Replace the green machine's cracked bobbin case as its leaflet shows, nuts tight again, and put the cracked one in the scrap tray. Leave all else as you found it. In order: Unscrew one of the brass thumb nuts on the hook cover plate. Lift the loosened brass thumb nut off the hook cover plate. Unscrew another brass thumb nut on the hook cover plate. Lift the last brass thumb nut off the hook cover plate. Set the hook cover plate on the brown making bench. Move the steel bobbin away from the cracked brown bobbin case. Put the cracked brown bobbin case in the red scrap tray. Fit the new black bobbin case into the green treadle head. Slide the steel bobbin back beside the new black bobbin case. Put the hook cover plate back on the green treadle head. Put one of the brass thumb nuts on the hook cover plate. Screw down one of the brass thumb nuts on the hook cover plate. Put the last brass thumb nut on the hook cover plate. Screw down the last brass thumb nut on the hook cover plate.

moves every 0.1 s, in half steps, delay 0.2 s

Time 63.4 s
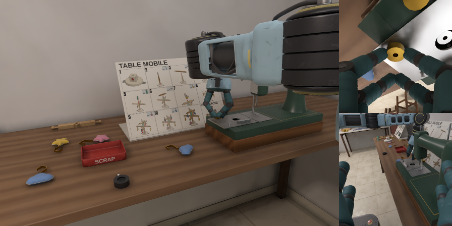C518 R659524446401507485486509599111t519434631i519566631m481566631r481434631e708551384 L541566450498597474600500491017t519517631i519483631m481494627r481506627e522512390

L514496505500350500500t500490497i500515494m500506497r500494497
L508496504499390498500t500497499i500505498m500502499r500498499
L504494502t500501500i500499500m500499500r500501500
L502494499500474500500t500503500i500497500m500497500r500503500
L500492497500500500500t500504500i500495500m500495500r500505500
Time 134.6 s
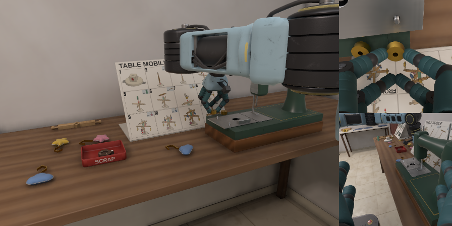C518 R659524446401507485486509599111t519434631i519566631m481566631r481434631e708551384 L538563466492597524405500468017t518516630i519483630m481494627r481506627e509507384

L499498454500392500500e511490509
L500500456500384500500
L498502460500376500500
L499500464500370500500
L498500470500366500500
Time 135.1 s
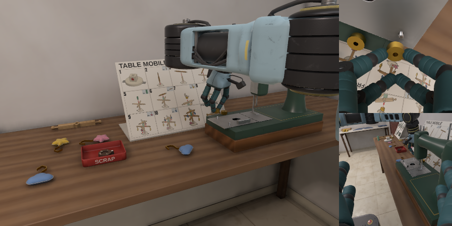C518 R659524446401507485486509599111t519434631i519566631m481566631r481434631e708551384 L538562458478597514446500416017t518516630i519483630m481494627r481506627e511505385

L501500474500362500500e541510522
L504500478500360500500e542506524
L506500481498358501500
L510498483498358501500
L511498485500358500500
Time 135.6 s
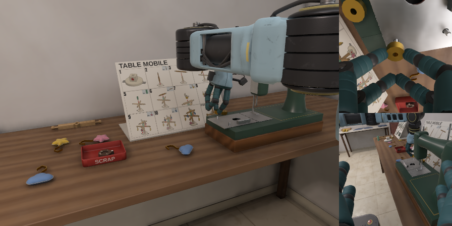C518 R659524446401507485486509599111t519434631i519566631m481566631r481434631e708551384 L538562453476597491536500407017t518516630i519483630m481494627r481506627e518507389

L512498486501358502500
L515500489501358502500e508512501
L515500494500358500500e499508498
L518500497500358500500
L514500499500358500500
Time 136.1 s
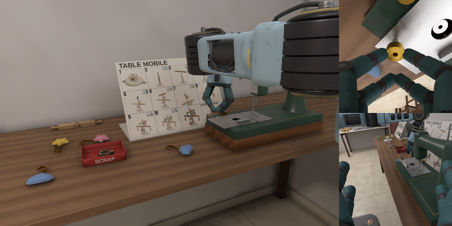C518 R659524446401507485486509599111t519434631i519566631m481566631r481434631e708551384 L541562450495597475598500479017t518516630i519483630m481494627r481506627e522510390

L514498502500356500500
L511498505499380498500
L507498502499422498500
hold
hold
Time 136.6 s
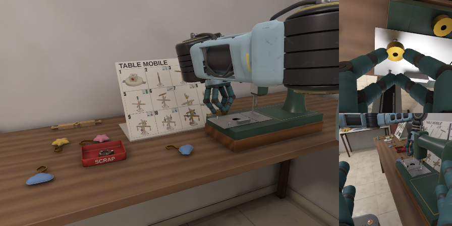C518 R659524446401507485486509599111t519434631i519566631m481566631r481434631e708551384 L544562451517597481575500566017t518516630i519483630m481494627r481506627e516513387

hold
hold
L498506497
L499516496
L499520496
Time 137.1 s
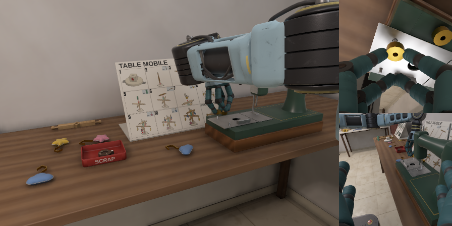C518 R659524446401507485486509599111t519434631i519566631m481566631r481434631e708550384 L545562452519597482568500573017t518516630i519483630m481494627r481506627e516514387

L499520496
L499514496
hold
hold
L499500498500498500500
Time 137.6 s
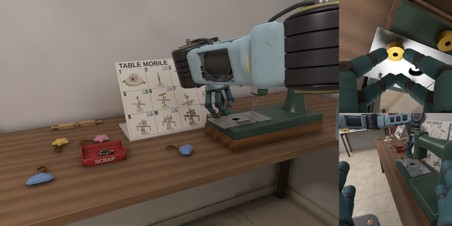C518 R659524446401507485486509599111t519434631i519566631m481566631r481434631e708550384 L545566451519597482568500573017t518516630i519483630m481494627r481506627e516515387

hold
hold
hold
L495500494500546500500e517488510
L490500490500594500500e533480521
L486500491500630500500
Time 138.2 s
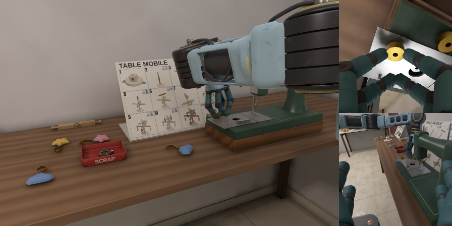C518 R659524446401507485486509599111t519434631i519566631m481566631r481434631e708551384 L545566451519597482568500573017t518516630i519483630m481494627r481506627e516515387

L482500493500644500500
L482500496500650500500
L482500499500652500500
L482500503500652500500e502482503
L483500507500652500500
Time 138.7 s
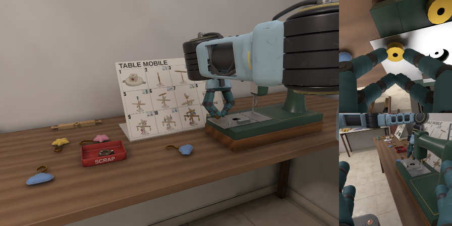C518 R659524446401507485486509599111t519434631i519566631m481566631r481434631e708551384 L541566450498597474600500493017t518516630i519483630m481494627r481506627e522512390

L485500511500652500500
L488500511500652500500
L492500513500652500500
L496500515500652500500e460490479
L500500517500652500500e458486476
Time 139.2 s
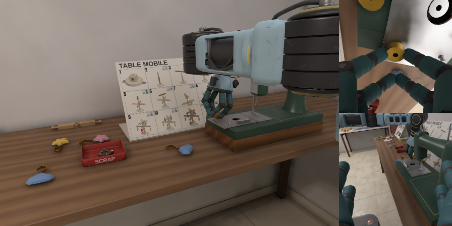C518 R659524446401507485486509599111t519434631i519566631m481566631r481434631e708551384 L538566453476597491534500406017t518516630i519483630m481494627r481506627e517509388

L505500516500652500500e456486473
L508500514500652500500
L511500512500652500500
L514500509500652500500
L515500507500650500500e463502470
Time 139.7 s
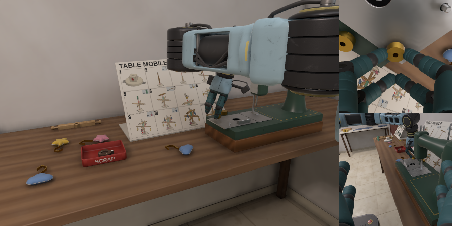C518 R659524446401507485486509599111t519434631i519566631m481566631r481434631e708551384 L538566456479597514444500417017t518516630i519483630m481494627r481506627e508507383

L517500503500650500500e470502475
Re498498501 L519500499502650499500e476506478
L518500494502652499500e481514481
L517498493502652499500e491512491
L516500488502652499500
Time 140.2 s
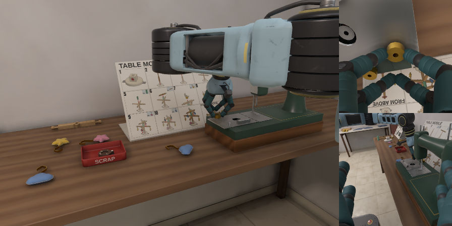C518 R659524446401507485486509599111t519434631i519566631m481566631r481434631e708551384 L542566458502597525400500507017t518517630i519484630m481494627r481506627e502508378

L514500485502652499500
L510500483502652499500
L507500482502644499500t501491497i499514495m500505498r500495498
L504498485502604499500t500497499i500505498m500502499r500498499e523502518
L500496490502560499500t500501500i500499500m500499500r500501500
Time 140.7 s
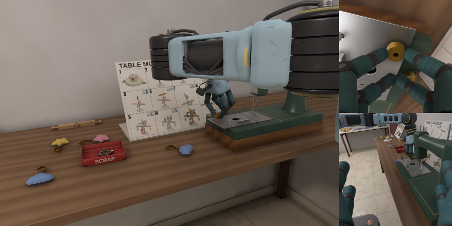C518 R659524446401507485486509599111t519434631i519566631m481566631r481434631e708551384 L546566456523597511456500590017t518517630i519484630m481494627r481506627e504511379

Lt499503500i500497500m500497500r500503500
L499494498500500500500t500505500i500496500m500495500r500504500
L497494502500456500500r500504500
L496494508500410500500t500502500m500493501r500506501
L493494510500374500500m500491502r500508502
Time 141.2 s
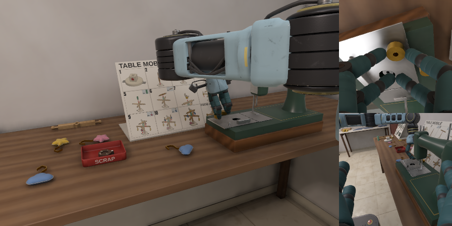C518 R659524446401507485486509599111t519434631i519566631m481566631r481434631e708551384 L546566455526597503488500599024t518521631i519480631m481491627r481509627e506510380

L488492511500358500500i500499500m500491503r500509503e479486481
L487492509502352499500m500492503r500508503e486482488
L486494508502350499500e495478496
L484498505502350499500r500504501
L481498501502350499500m500498500
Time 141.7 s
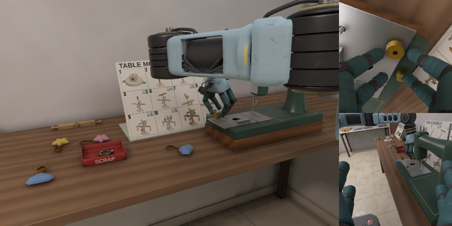C518 R659524446401507485486509599111t519434631i519566631m481566631r481434631e708550384 L544564457514597521417499556027t518522631i519478631m481480630r481520630e502508377

L482498499502350499500
L481498494502350499500m500499500e530488528
L483500490500350500500t501501500
L485498486500350500500
L488498484500350500500
